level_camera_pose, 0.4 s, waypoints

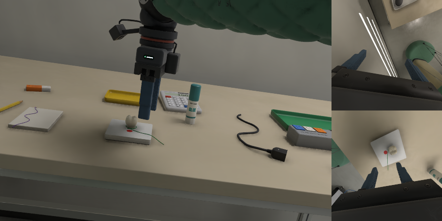R -8 187 597, 0 100 0, 17 0 99, 53. L -725 23 421, 0 100 0, 83 0 -56, 110. Camera 256, 4 30 95, 99 -14 0
R498547399500600500517500599053 L319506355500600500583500444110

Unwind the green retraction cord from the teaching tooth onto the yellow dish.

R499547399
